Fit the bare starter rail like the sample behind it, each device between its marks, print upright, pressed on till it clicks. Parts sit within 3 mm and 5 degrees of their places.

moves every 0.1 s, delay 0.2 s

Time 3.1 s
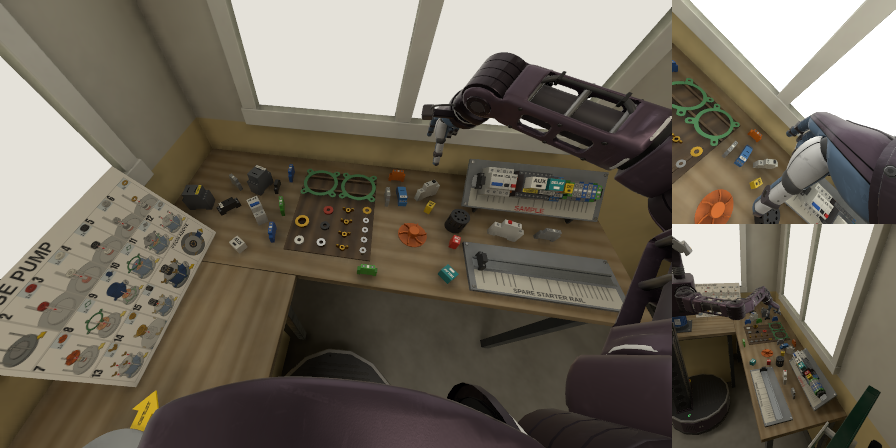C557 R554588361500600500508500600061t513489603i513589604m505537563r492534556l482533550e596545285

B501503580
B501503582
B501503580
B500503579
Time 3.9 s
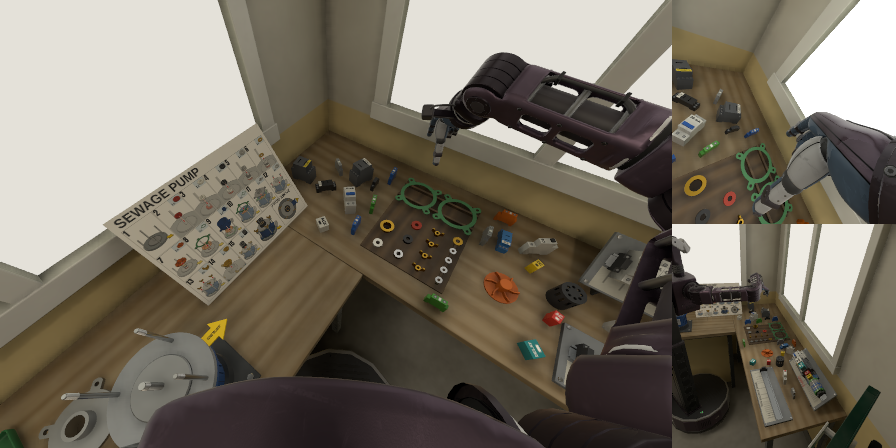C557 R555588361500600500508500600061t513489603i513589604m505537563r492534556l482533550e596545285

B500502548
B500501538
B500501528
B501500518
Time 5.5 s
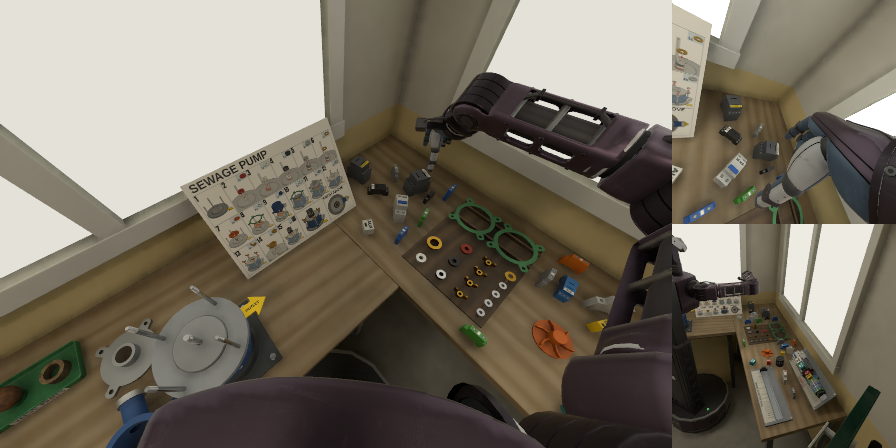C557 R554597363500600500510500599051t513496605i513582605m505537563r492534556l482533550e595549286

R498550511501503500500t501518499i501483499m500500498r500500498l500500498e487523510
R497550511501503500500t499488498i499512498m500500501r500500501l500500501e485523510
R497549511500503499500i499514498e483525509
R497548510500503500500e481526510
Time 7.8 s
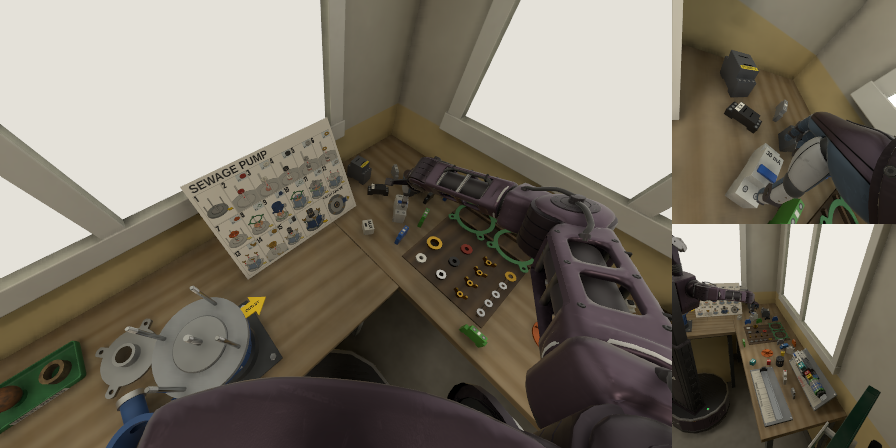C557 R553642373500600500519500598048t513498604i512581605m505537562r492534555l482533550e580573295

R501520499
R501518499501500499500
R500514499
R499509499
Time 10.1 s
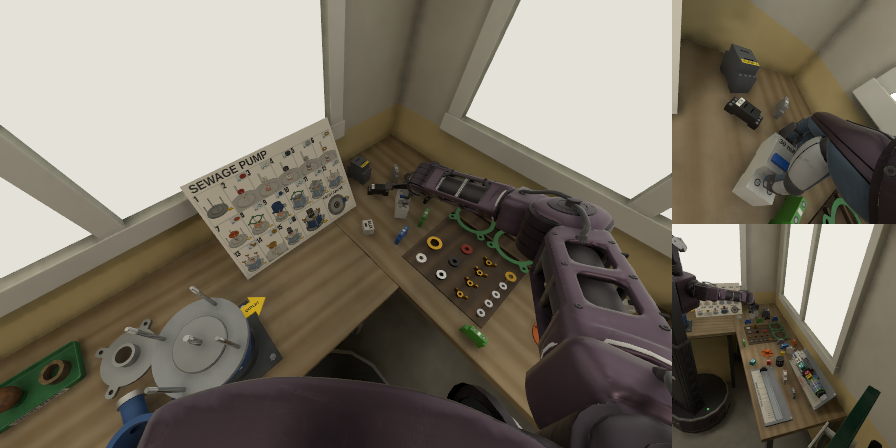C557 R554643372501600501519499598026t513512604i513564605m505537557r492534551l482533546e581573294

R507484471499502500500
R508491465499502500500e526491479
R509496461500502500500m500501498r500501499l500501499e525495477
R509501461500502500500e522499477
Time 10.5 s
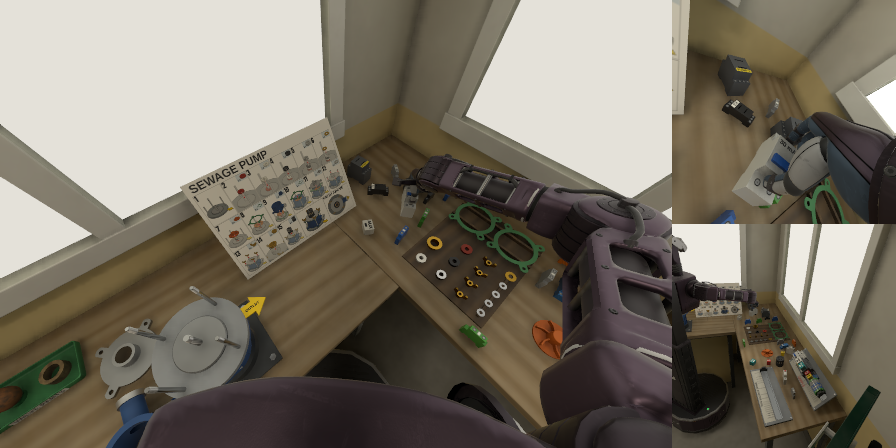C557 R556634364501600500521499598026t513512604i512564605m505537555r492534549l482534544e590569289

R507503467e518501479
R504503478e511499487
R502501489r499501499
hold
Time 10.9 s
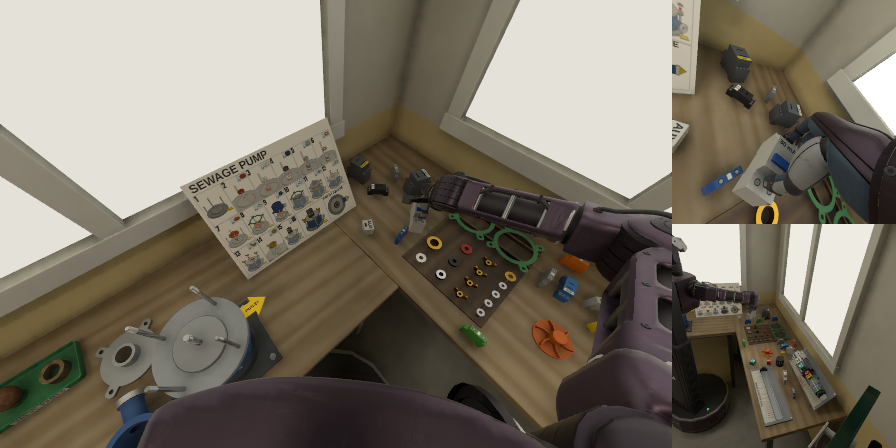C557 R559634350500600501523499597026t513512604i512564605m505538553r492534548l482535543e599568280

hold
hold
R499499500500501500500 B498498497
B493492487
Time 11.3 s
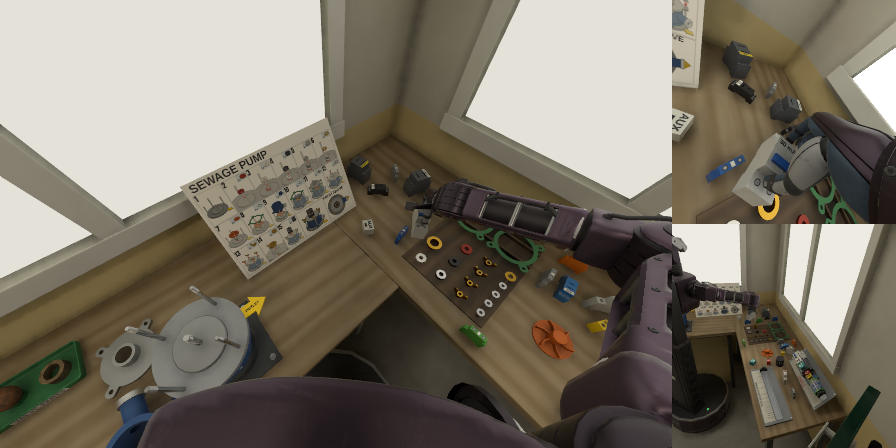C557 R560635347500600500523500597026t513512604i512564605m505538553r491535547l482535543e600567278

R499499498 B485484472
B477476457
B470469445
B465463436
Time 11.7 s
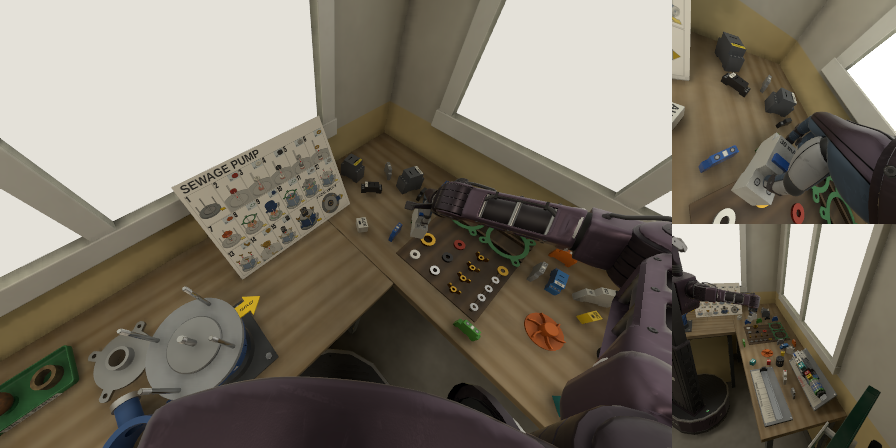C557 R561635346501600500524500597026t513512604i512564605m505538553r491535547l482535543e602567277

B461460430
B458458426
B458459426
B461460429
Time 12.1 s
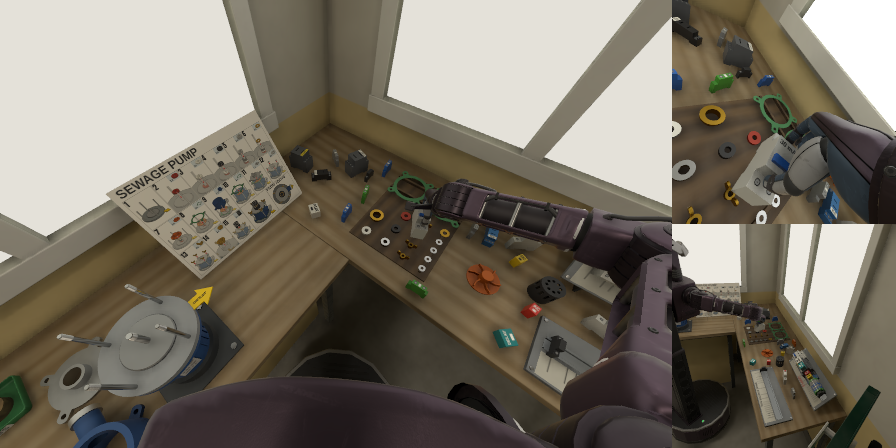C557 R560635346500600500524500597026t513512604i512564605m505538553r491535547l482535543e600567277

B464463435
B470469445
B476475456
B483482468
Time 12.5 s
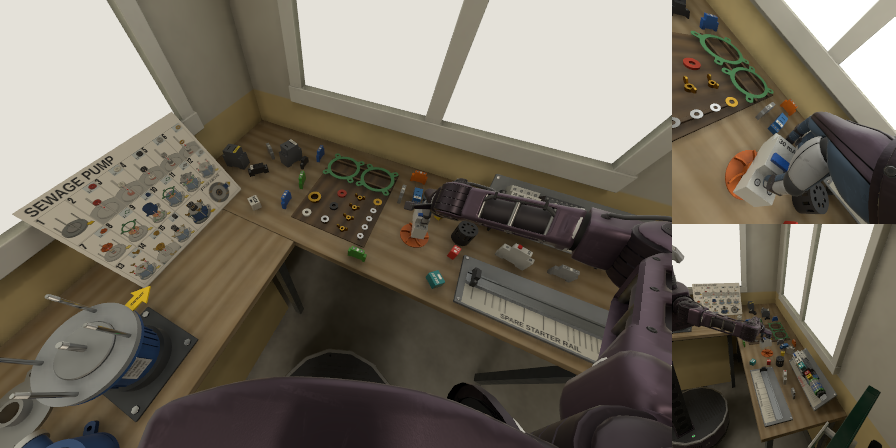C557 R560635347500600500524500597026t513512604i512564605m505538553r491535547l482535543e599567279

B491491484
hold
hold
hold
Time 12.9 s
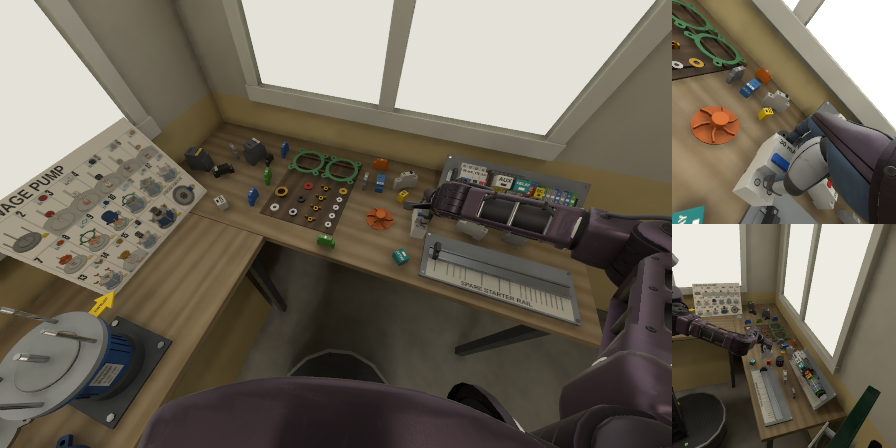C557 R559634347500600501524499597026t513512604i512564605m505538553r491535547l482535543e599568280

hold
hold
hold
hold
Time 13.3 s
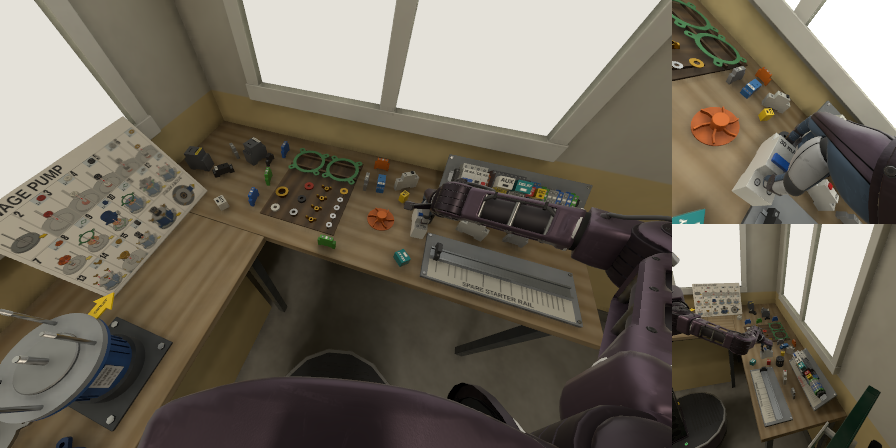C557 R560635347500600500524500597026t513512604i512564605m505538553r491535547l482535543e600567278

R500499499
R506499494500501500500
R514499487
R523498480500502500500
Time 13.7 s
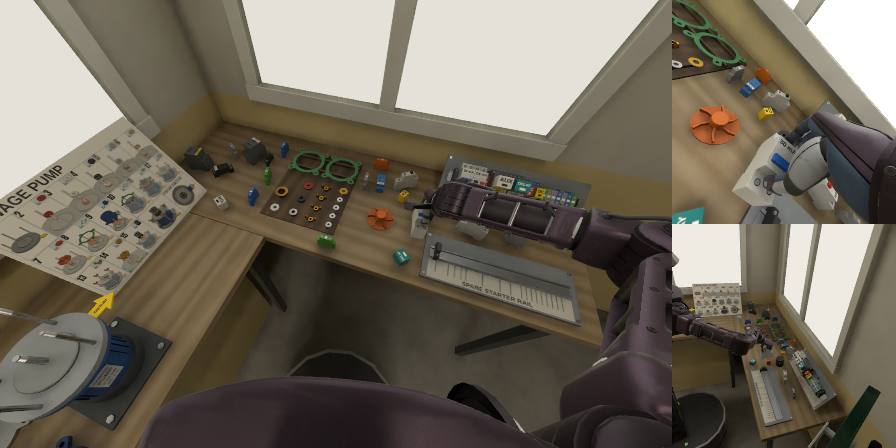C557 R560635347500600500524500597026t513512604i512564605m505538553r491535547l482535543e600567278

R529498476500503501500
R533498474500505501500
R533500474500505501500
R529503476500504500500
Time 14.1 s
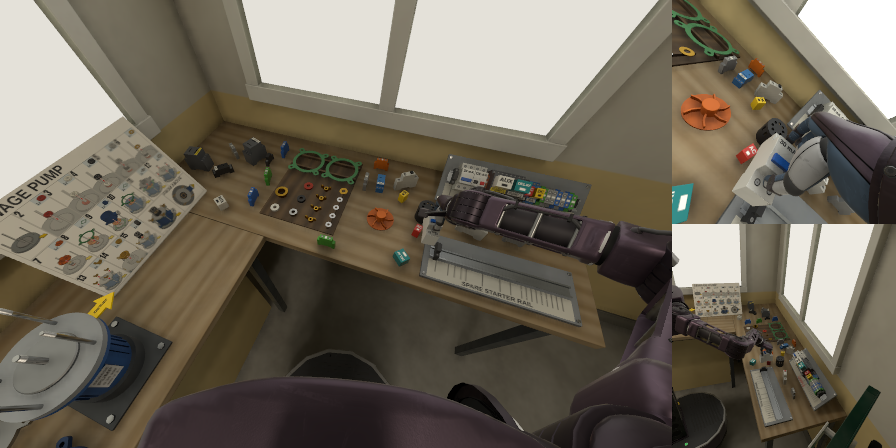C557 R569635340500600500527500596026t513512604i512564605m505538553r491535547l482535543e606566270

R523507481500503500500
R516514486500502500500
R510519491500502500500
R505518495
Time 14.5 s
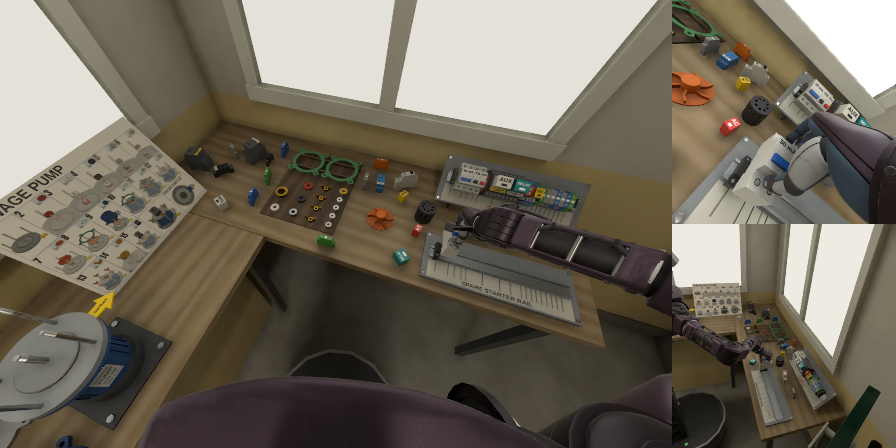C557 R580636331499600500532500595026t513512604i512564605m505538553r491535547l482535543e611565259

R501513498
R499507500e499500503
R499504500
R499501500
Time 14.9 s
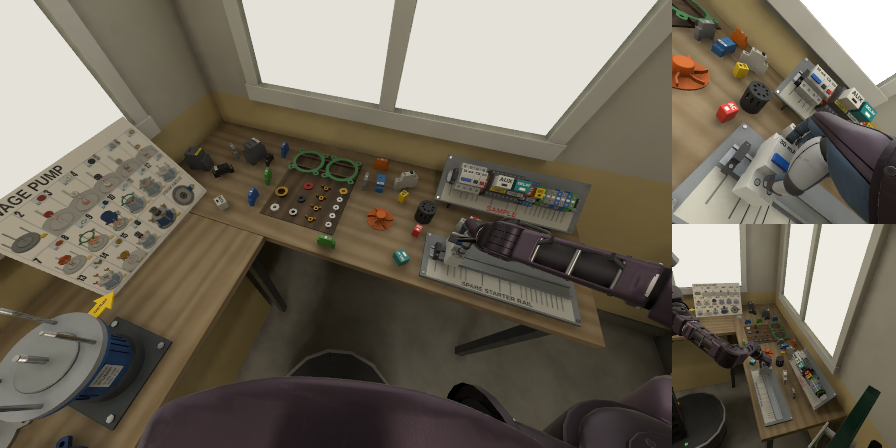C557 R584643329499600501534500594026t513512604i512564605m505538553r491535547l482535543e611567258

hold
hold
R499499500
Rt500516498r500501499
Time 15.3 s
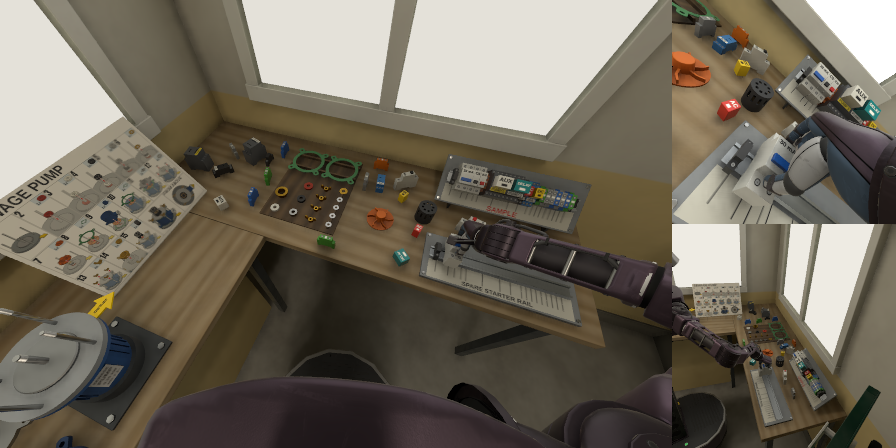C557 R584645329499600500534500594026t513512604i512564605m505538553r491535547l482535543e611567259

hold
hold
R496501500
R493503502
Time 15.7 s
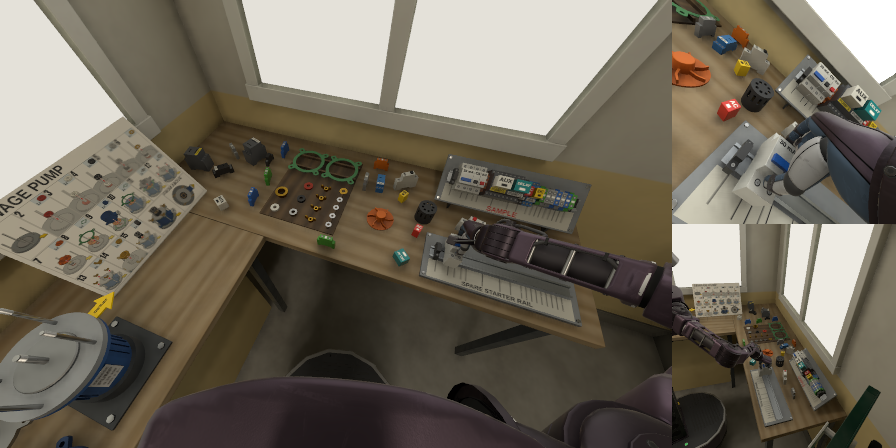C557 R584645329499600500534500594026t512512605i512564605m505538553r491536547l482535543e611567259

R491504503
R492504503
R495504501
R498505500
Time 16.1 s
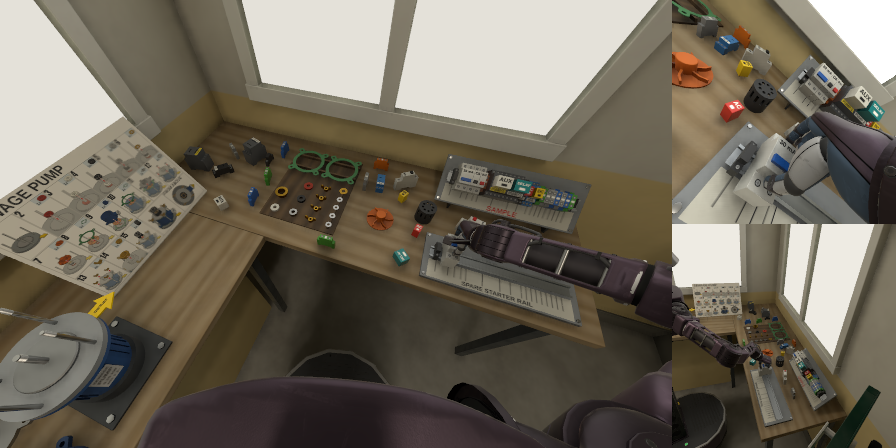C557 R582646330499600500534500594026t512512605i512564605m505538553r491536547l482535543e610568260

R499505499
R499505499
R499503500
hold
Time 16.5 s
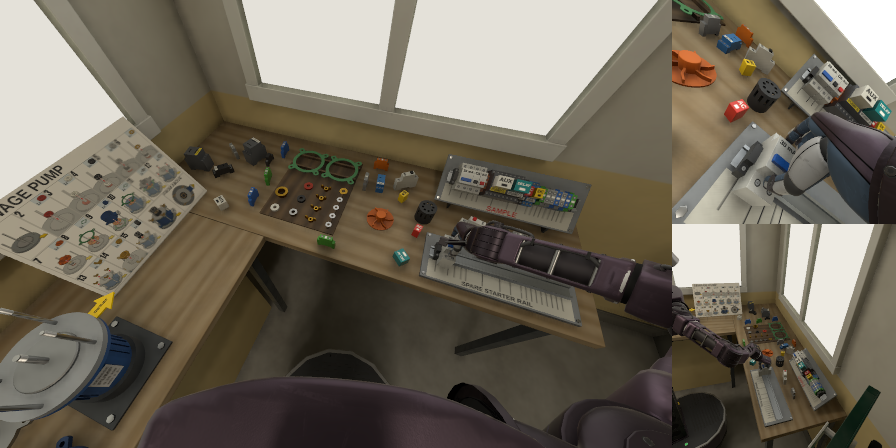C557 R581648330499600500534500594027t512511605i512564605m505538553r491536547l482535543e609570262

hold
R500505500
R499508500
R499510499
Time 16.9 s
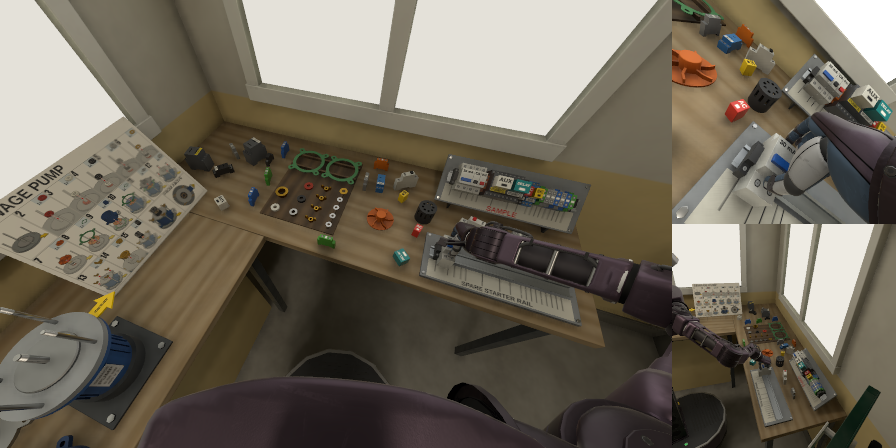C557 R581648331499600501534500594027t512511605i512563605m505538553r491536547l482535543e609570262

R500513499
R501515499
R501516499
R500516499
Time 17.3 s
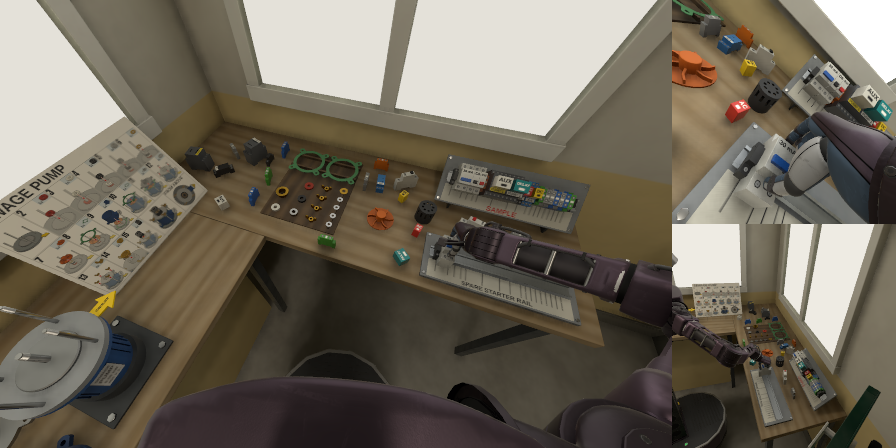C557 R581649332498600501534499594027t512511605i512563605m505538553r491536547l482535543e610571263

hold
R500511498
R500507498
R500503498
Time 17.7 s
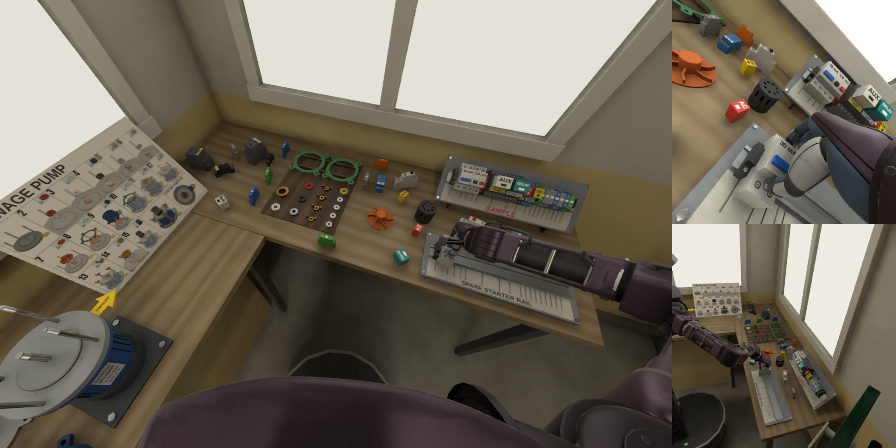C557 R581649332498600501534500594027t511510604i512562605m505538553r491536547l482535543e610571264

R500500498
R500499499
R500498499
hold
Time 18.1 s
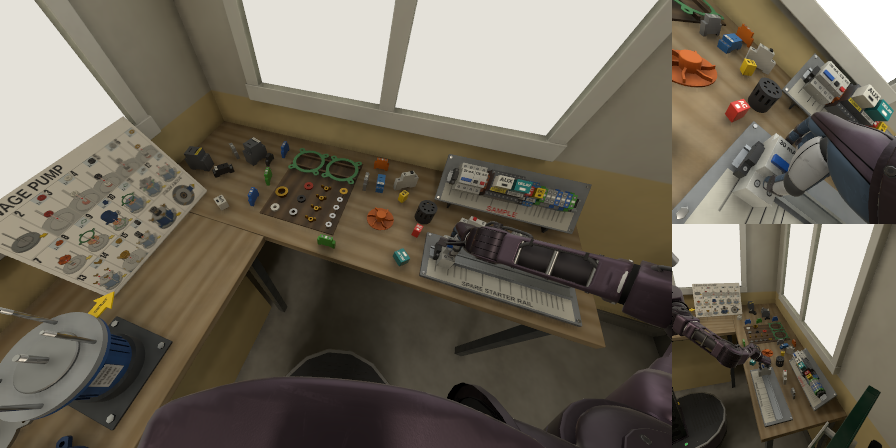C557 R581649330498600501534500594027t512511605i512563605m505538553r491536547l482535543e609570262

hold
R499497500
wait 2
R499499499t500512498i501488498
Rt500504500i500496500
Rt500499500i500501500
R499497500t500497500i500503500
R499489500t500495500i500505500
R500480499t500485499i500516500m500499504r500499504l501498502
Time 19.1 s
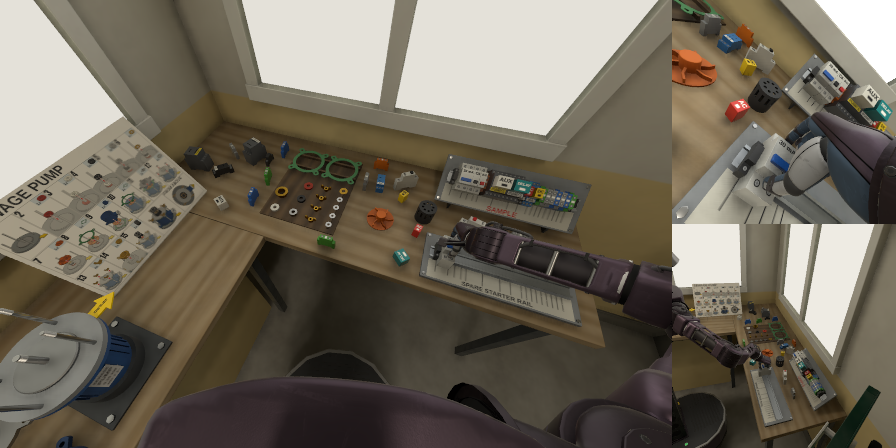C557 R581648330499600501534500594029t512510605i512565606m505538553r491536547l482535543e609570261

R505479499500503500500t500489500i500514500m500498506r500499503l501498503
R511483499499508499500t500494499m500499506r500498506l500499505
R516488499499512498500m500500505r500500503
R519490500499516497500t500501500r500500503l500499502e501494501
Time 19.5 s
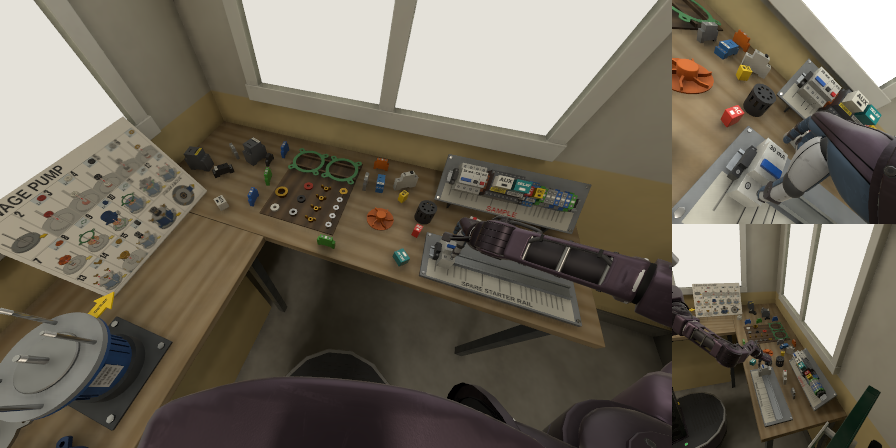C557 R582642330499600501535500594047t512498605i512579606m505536556r491535550l482533545e611567260

R520491499499518498500m500501502l500500501e500494503
R519491499498518498500r500499502l500500501
R517492499498514498500m500500501r500500502l501500501
R514493500499511498500l501500501
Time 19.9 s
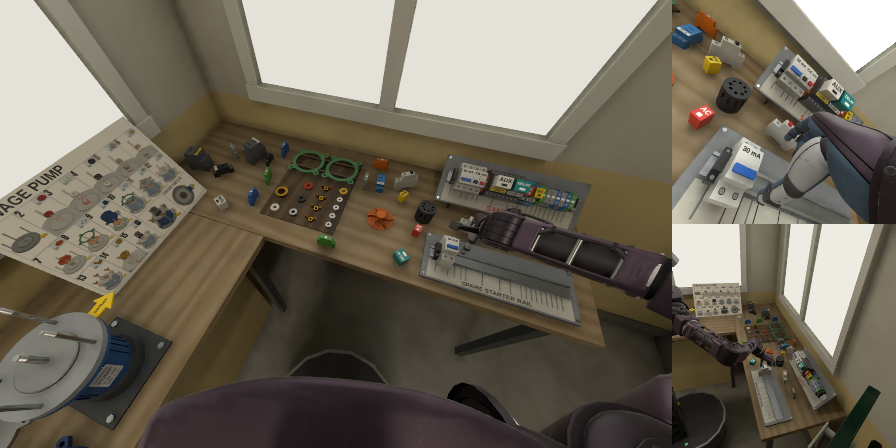C557 R589638330501600499553500585048t513498604i512581605m505536561r491534553l482533548e611565260

R508496500r500500501
hold
hold
R499500499
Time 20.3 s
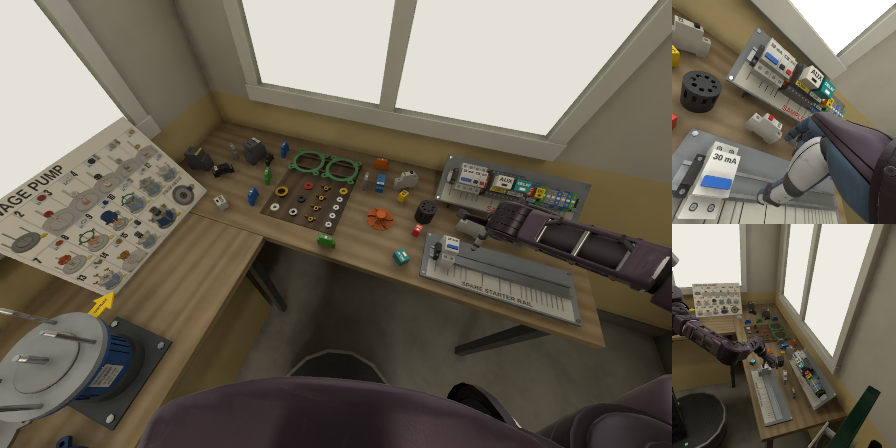C557 R595636330503600497566500575048t513498604i512581605m505537562r491534555l482533550e611564260

hold
hold
hold
R499500500
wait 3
B503502502
B511508509
B522516520
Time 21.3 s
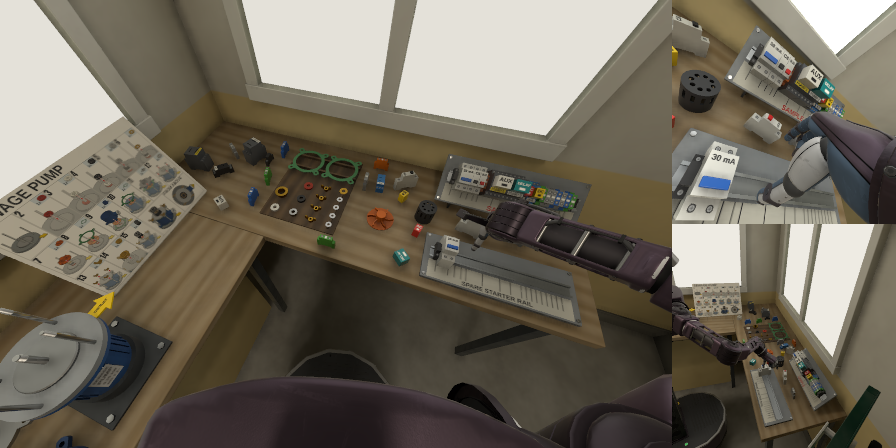C557 R595636330503600497566500576048t513498605i512581605m505536562r492534556l482533550e611564260

B533523530
B542530537
B547534541
B550537545
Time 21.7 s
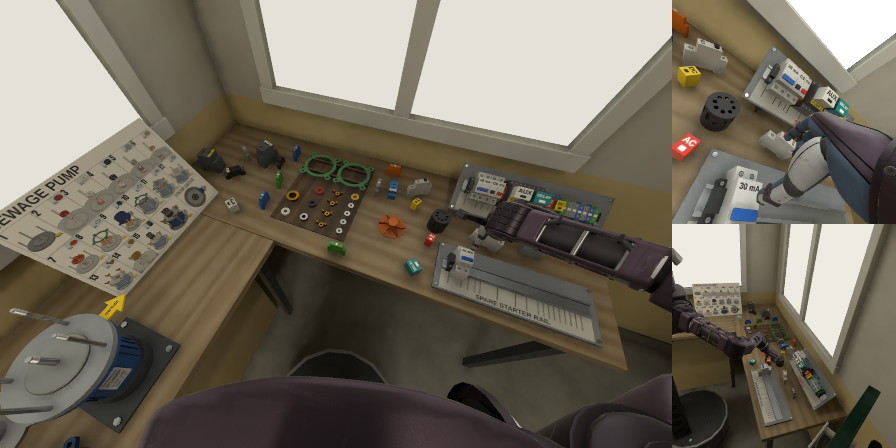C557 R594636331503600498565500576048t513498604i512581605m505536562r492534556l482533550e610564262

B550537545
B547534542
B541530537
B532523529
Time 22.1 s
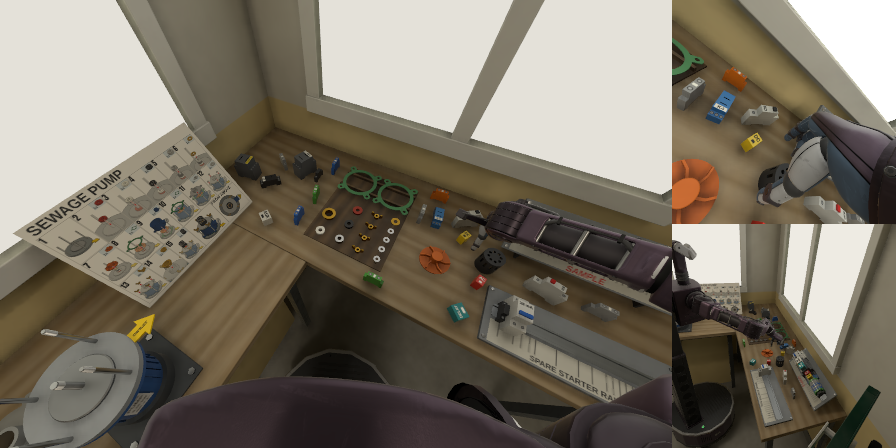C557 R595636330503600497565500576048t513498605i512581605m505536562r492534556l482533550e611564260

B522516520
B510507509
hold
hold
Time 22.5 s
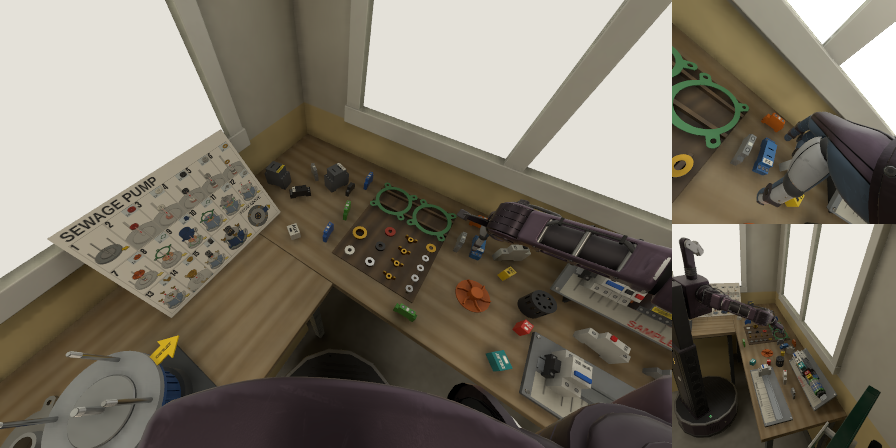C557 R596636329503600497566500575048t513498605i512581605m505536562r492534556l482533550e612564258

hold
hold
hold
hold
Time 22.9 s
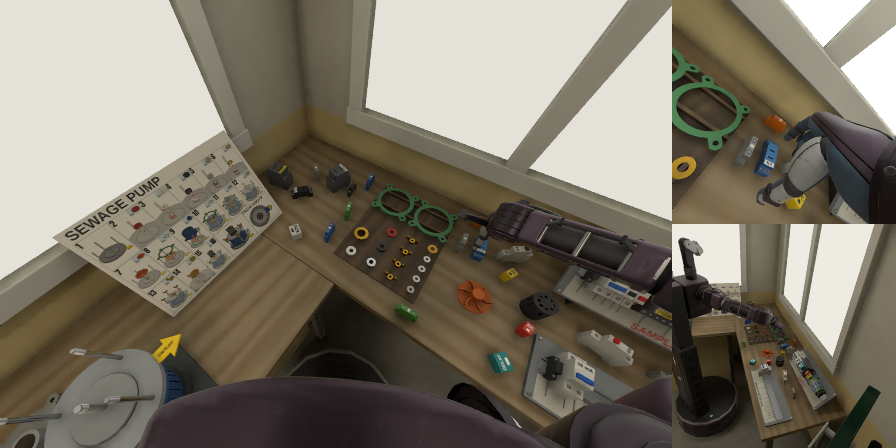C557 R595636330503600497566500575048t513498605i512581605m505536562r492534556l482533550e611564261

hold
R507501499500504499500
R515502499499508499500
R521503498498513499500
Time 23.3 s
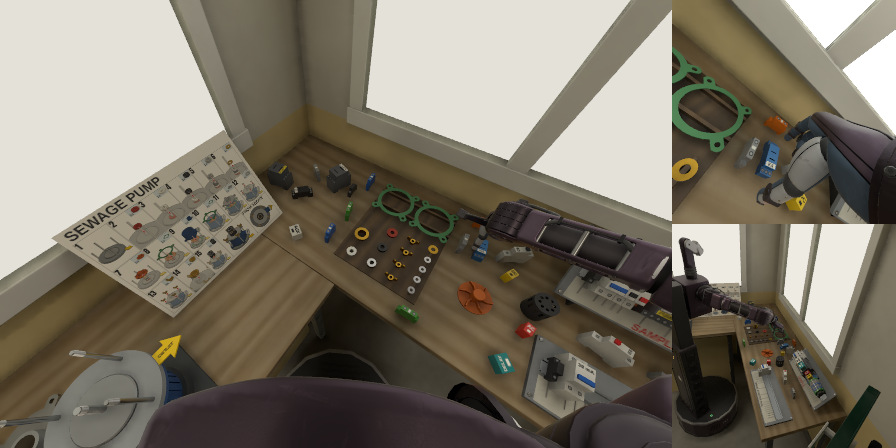C557 R595636330503600497566500576048t513498605i512581605m505536562r492534556l482533550e611564260

R524503498498516498500
R525504499498519498500
R525504499498520498500
R524503499498520498500
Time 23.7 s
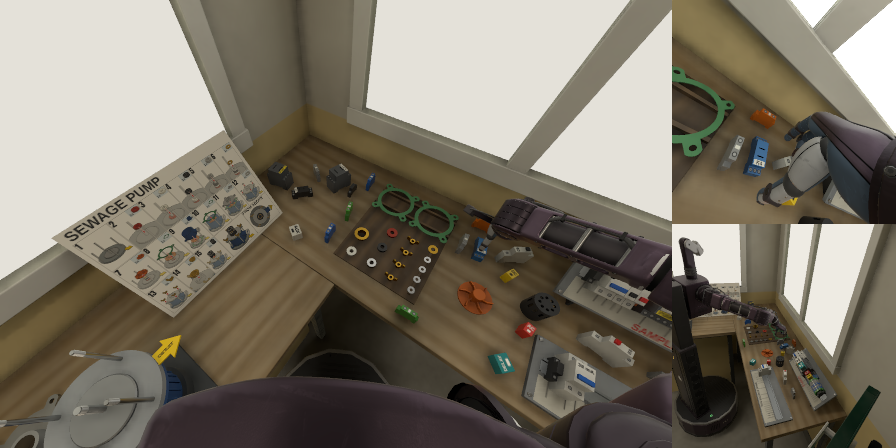C557 R603637329504600495577500564048t513498605i512581605m505536562r492534556l482533550e611565261

R524503498497520498500
R523503498497520498500e494501513
R523504498497520499500e493497516
R524503499497520499500e491496519
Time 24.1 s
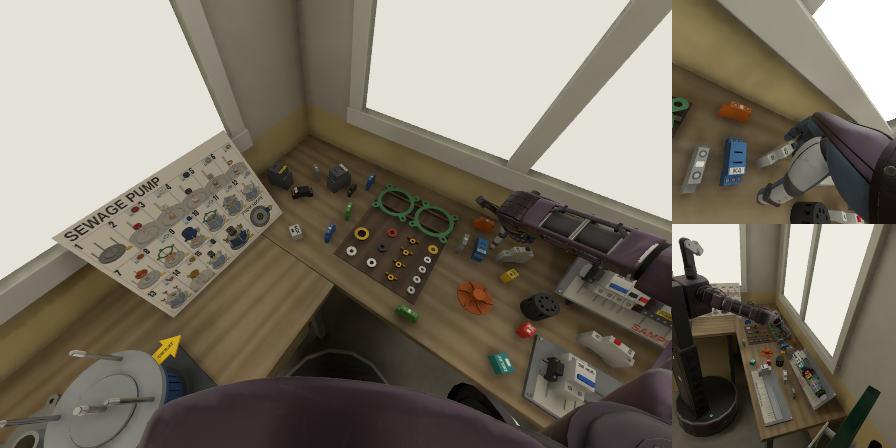C557 R613639329504599490591500541048t513498605i512581605m505536562r492534556l482533550e609566264

R526503499497520499500e490497519
R525503498497517499500e490499518
R522504498498514499500e491500515
R515506499499510499500e491501514
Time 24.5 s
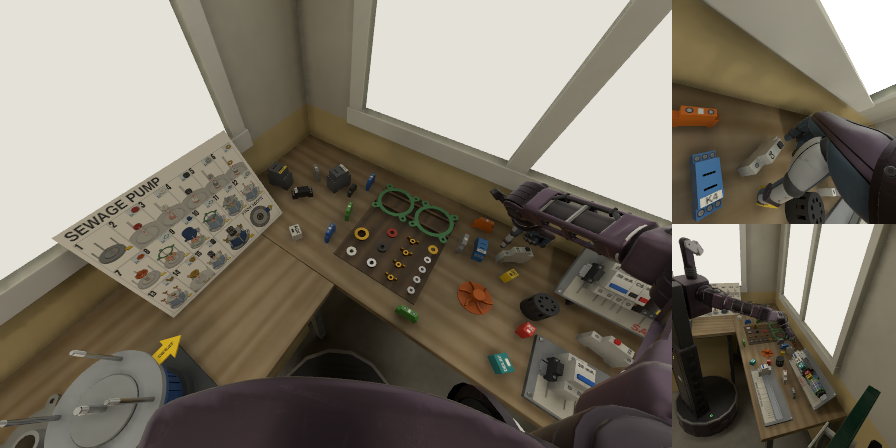C557 R623641328502599485599501514048t513498605i512581605m505536562r492534556l482533550e606565271

R509508499499506499500
R503506500500503500500
R500503499500501500500
hold
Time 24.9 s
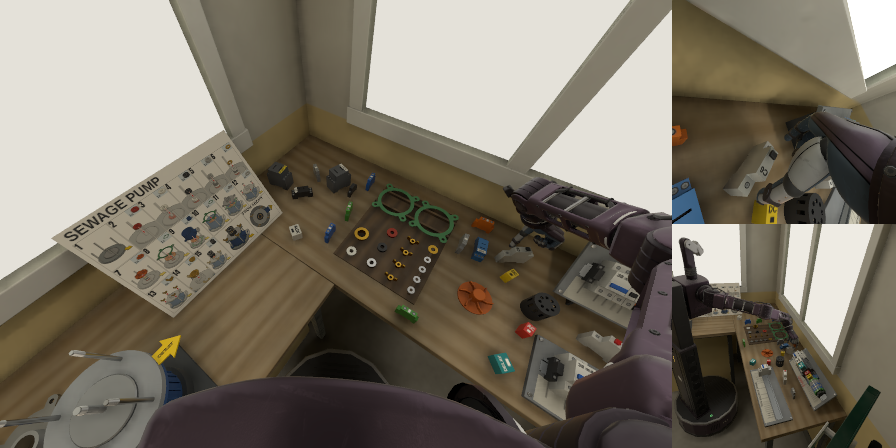C557 R630643328500598483600500499048t513498605i512581605m505536562r492534556l482533550e602565276

hold
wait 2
R500499499
hold
hold
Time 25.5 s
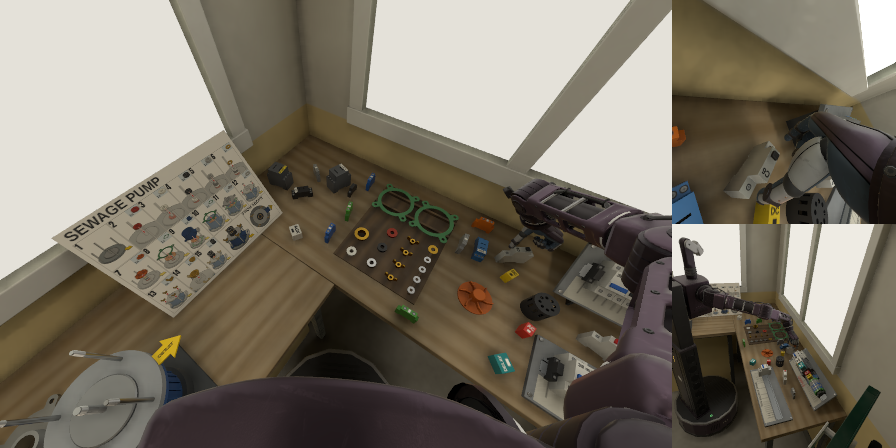C557 R630644328500598483600500498048t513498605i512581605m505536562r492534556l482533550e602566277

hold
R499505499
R499512498
R498516499e493506507
R499514499e494507506
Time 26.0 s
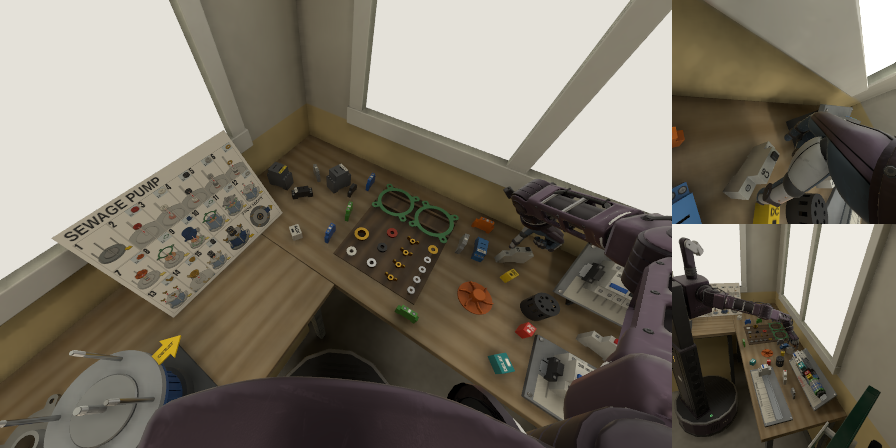C557 R631645328500598483600500498048t513498605i512581605m505536562r492534556l482533550e601567277

R499510500
R499507499
hold
hold
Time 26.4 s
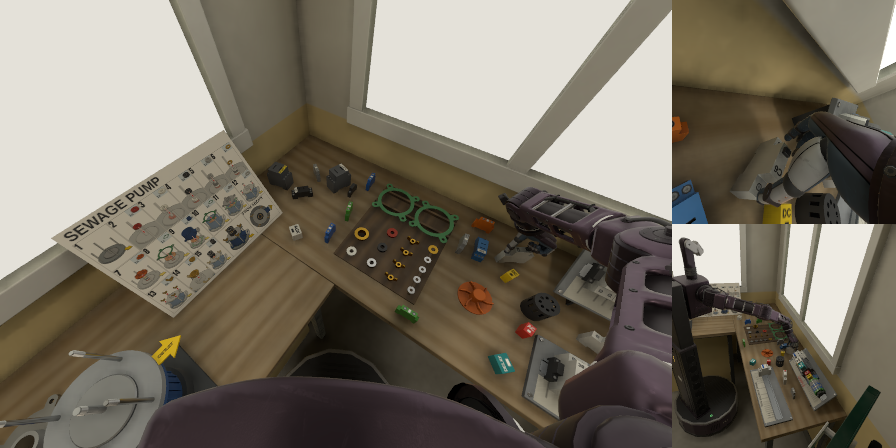C557 R631651327500598482600500498048t513498605i512581605m505536562r492534556l482533550e599569278

hold
Rt500506500i500495500
Rt500512500i500489500
Rt500511500i500489500
Rt500510500i500490500
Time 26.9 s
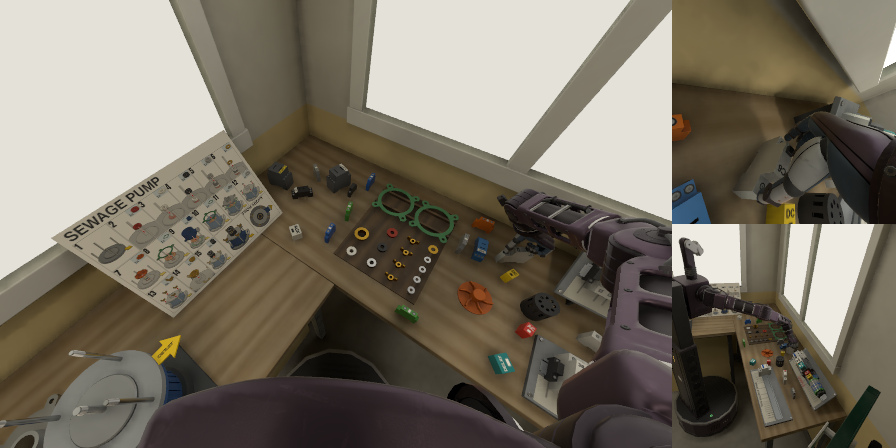C557 R630652327500598483600500498046t513499605i512579606m505536562r492534556l482533550e599570279

Rt500509500i500489500
Rt500498500i500495500
Rt501501500m500500499r500500499
Rt501508499i502492498m500500497r500500497l500500498
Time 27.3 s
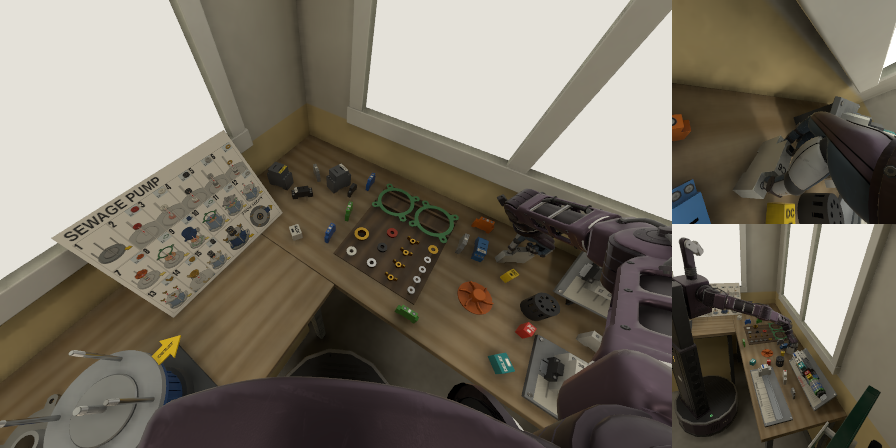C557 R630652327500598483600500498027t512511605i512566606m505536562r492534556l482533550e599570279

R499498499t501515498i502488498
R499488499m500500497l501500498
R498476499t501517497i501485497m500500497r500500498l501500498
R495464498500498500500i501484497r500500498e513475491
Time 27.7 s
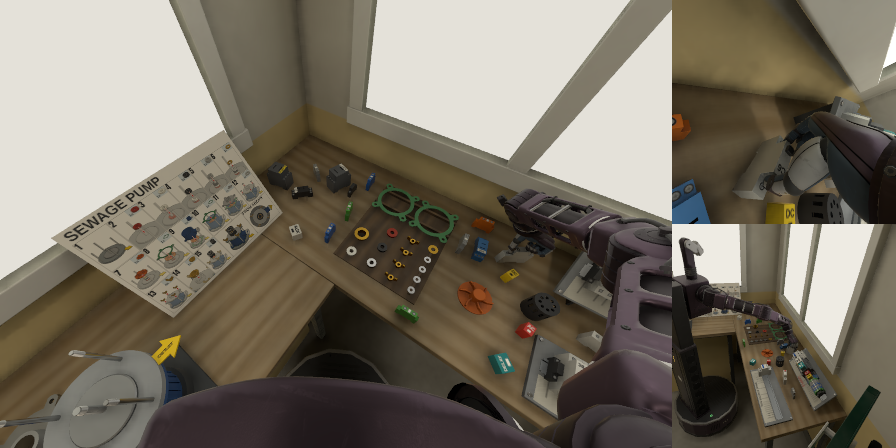C557 R630651327500598482600500498026t513512605i513564605m505537559r492534553l482533548e599570279

R491460496500495500500m500500497r500500498l500500498e515469487
R487464494500489500500r500500498l500500498e516471483
R485474492500483500500
R484482492500480500500m500500498r500500498l500501498
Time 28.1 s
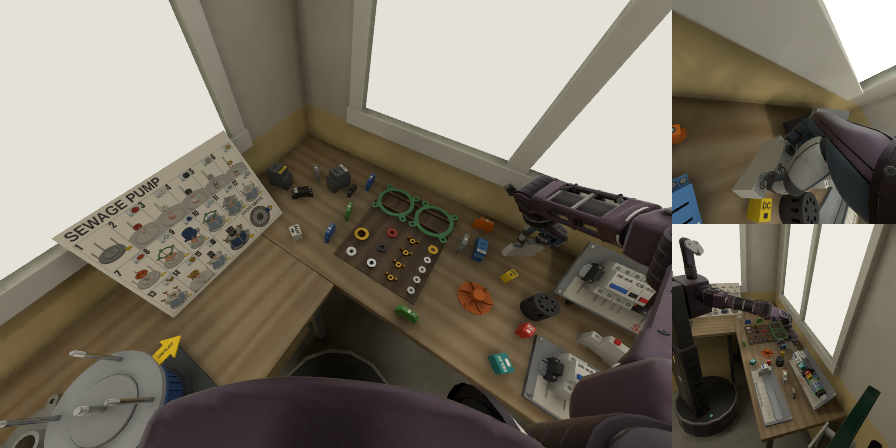C557 R628638327501599483600500503026t513512604i513565605m505537556r492534551l482533546e604561275

R483486492500480500500
R482489493500480500500
R482491493500480500500m500501499r500501499l500501499
R482492493500479500500
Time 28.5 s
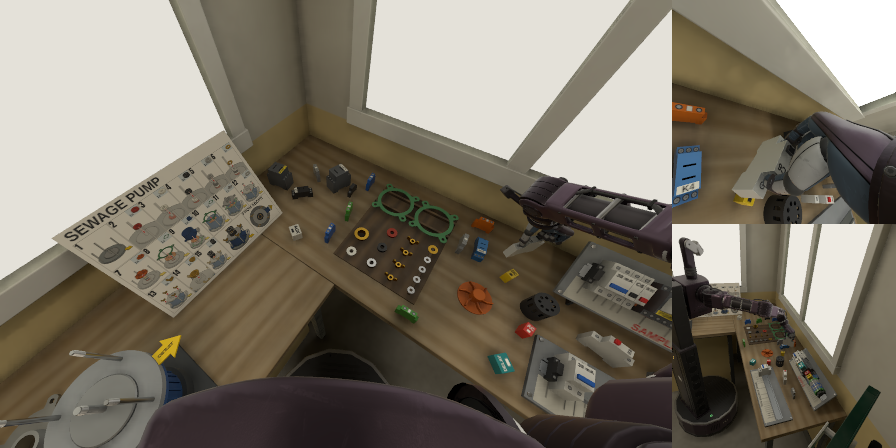C557 R622631324505599484596500529026t513512604i513565605m505537554r492534549l482534544e609555266

R482494492499479500500
R483495492500479500500
R483496493500480500500t500516498r500501499
R484497493500480500500
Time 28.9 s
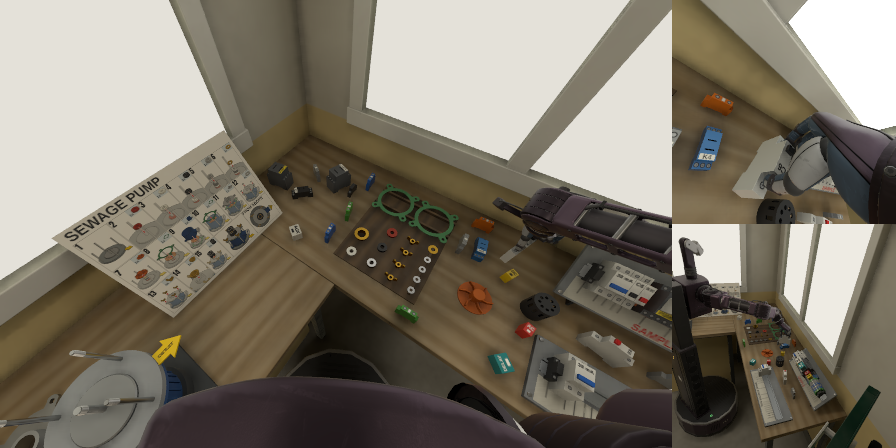C557 R616629321510598485583500555026t513512604i513565605m505538553r492535548l482535543e613554259

R484497493500480500500
R484498493500479501500
R484498493500480501500
R484498493500480500500
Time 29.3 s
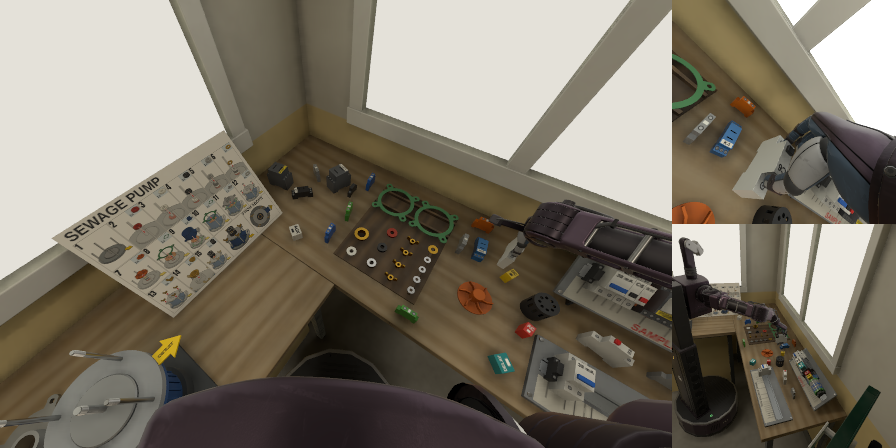C557 R610628319514598489565499576026t513512605i513565605m505538553r492535547l482535543e615554251

R484498493500480500500
R484498493500479500500
R485498493500479500500
R485498493500480500500
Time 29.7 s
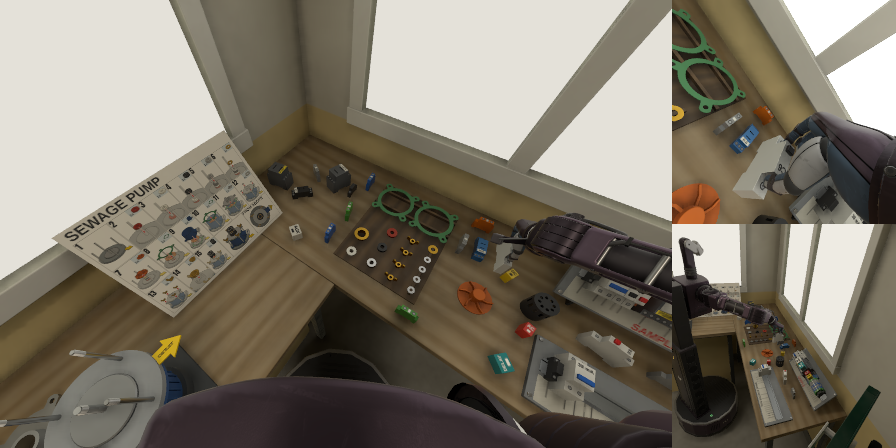C557 R604627316516598493541500591026t512512605i513565605m505538553r492535547l482535543e616554245

R485498493500480500500
R485498494500480500500
R485498494500480501500
R485498493500479501500
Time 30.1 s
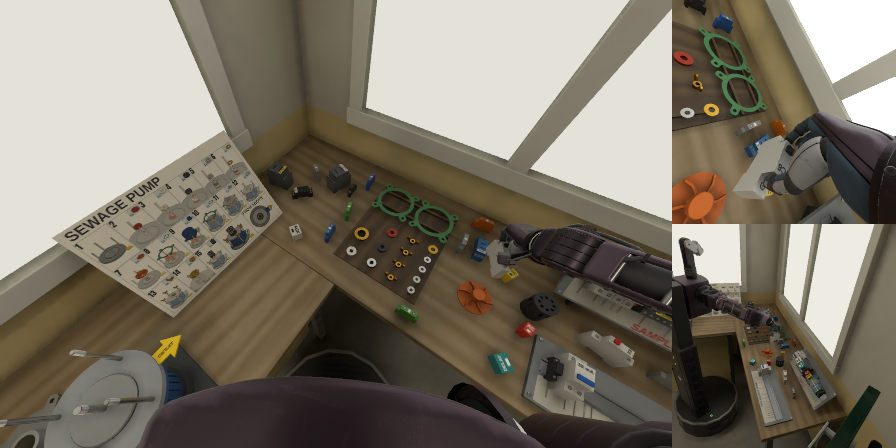C557 R598627314518598498513500599026t512512605i513565605m505538553r492535547l482535543e617554239

R485498493500480500500
R484499493500480500500
R484499494500480500500
R485498493500479500500
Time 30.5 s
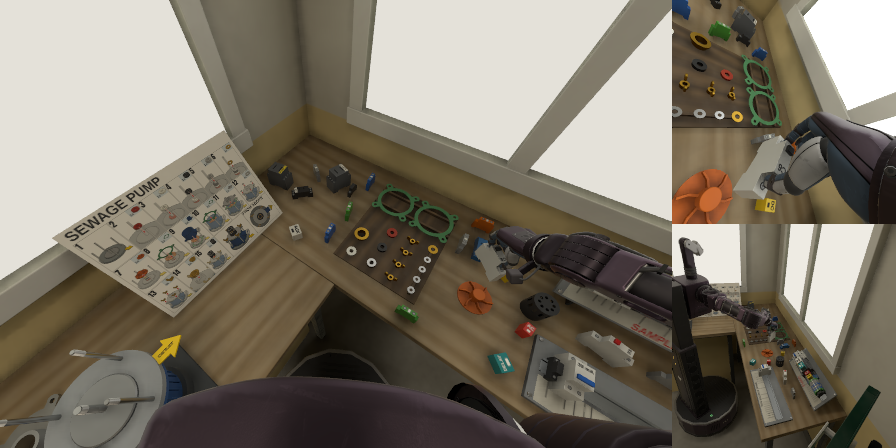C557 R592626311517598503485500599026t512512605i513565605m505538553r492535547l482535543e617554234

R484498493500479500500
R484498493500479500500
R484499493500479500500
R483498493500480500500
